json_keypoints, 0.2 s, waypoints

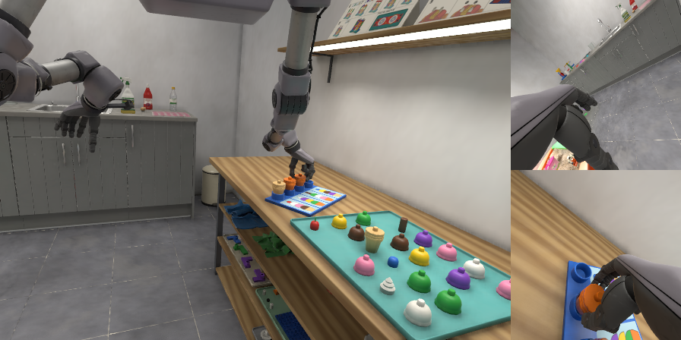R 505 -432 847, 1 0 -100, 17 -99 0, 45, tips 15 15 125, 23 74 125, 5 74 126, -12 41 60, -27 38 54. L 312 333 1008, 9 21 -97, -76 -61 -21, 96, tips 15 12 123, 26 -105 124, 5 -106 125, -16 -106 122, -40 -102 103. Base. Camera -678 14 1211, 94 -20 -27, -19 -98 8
{"right": {"points": [503.9, -432.0, 966.9, 499.3, -400.2, 846.9, 510.3, -463.8, 847.0], "thumb": [14.6, 14.7, 124.5], "index": [22.9, 74.1, 125.3], "middle": [5.0, 74.5, 125.6], "ring": [-11.5, 41.0, 60.2], "little": [-27.3, 38.3, 54.5]}, "left": {"points": [301.3, 307.5, 1124.7, 267.9, 297.6, 996.0, 356.3, 368.9, 1020.0], "thumb": [15.0, 12.0, 123.1], "index": [25.9, -105.4, 124.4], "middle": [5.0, -106.2, 125.3], "ring": [-16.1, -106.3, 121.7], "little": [-39.7, -102.0, 103.2]}, "base": [0.0, 0.0, 0.000]}

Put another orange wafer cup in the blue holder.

{"right": {"points": [503.1, -431.6, 965.4, 499.6, -407.2, 845.4, 508.1, -456.1, 845.5], "thumb": [15.1, 17.2, 124.5], "index": [22.9, 71.8, 125.2], "middle": [5.0, 72.5, 125.3], "ring": [-11.4, 41.1, 60.1], "little": [-27.1, 38.4, 54.4]}, "left": {"points": [301.1, 307.5, 1124.7, 267.8, 297.7, 996.1, 356.1, 369.0, 1020.0]}, "base": [0.1, 0.1, 0.000]}
